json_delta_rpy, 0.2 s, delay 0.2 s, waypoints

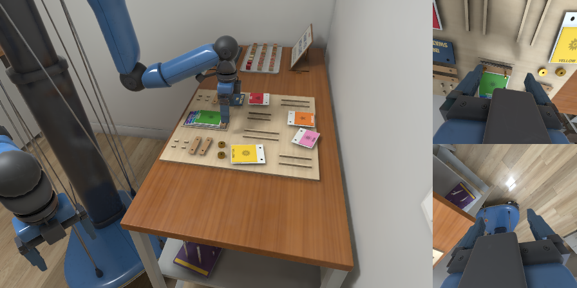R 474 -166 90, 0 0 -100, 0 -100 0, 94. L 317 444 78, 0 0 -100, 61 -79 0, 94. Base. Camera 940 -117 626, -60 48 -64, 66 75 -5

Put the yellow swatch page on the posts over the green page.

{"right": {"position": {"x": 0.4, "y": 0.0, "z": -0.2}}, "left": {"position": {"x": 40.8, "y": -13.2, "z": -1.3}, "rotation": {"roll": -0.1, "pitch": -0.1, "yaw": -1.9}}, "base": {"forward": -0.3, "left": 0.1, "turn_left": 0.0}}
